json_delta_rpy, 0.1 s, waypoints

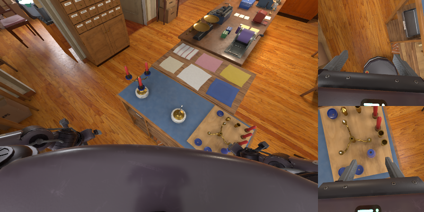R 234 -409 975, 30 -32 -90, -71 -70 1, 68. L 232 393 1018, 25 18 -95, 57 -82 -1, 110. Base. Camera 118 5 1636, 48 4 -87, 8 -100 0

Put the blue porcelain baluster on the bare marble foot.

{"right": {"position": {"x": 1.4, "y": 0.6, "z": -4.0}, "rotation": {"roll": 0.7, "pitch": -0.1, "yaw": -1.2}}, "left": {"position": {"x": 0.2, "y": 0.1, "z": 0.4}}, "base": {"forward": 0.0, "left": -0.1, "turn_left": 0.0}}
